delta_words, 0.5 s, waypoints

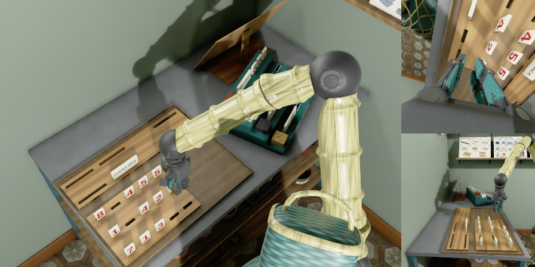R -80 1203 702, 0 100 1, -73 0 68, 22. Base. Camera 1337, 0 80 60, 100 0 0

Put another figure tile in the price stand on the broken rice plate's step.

R left 99 down 47 near 135 cw 4 B500500500
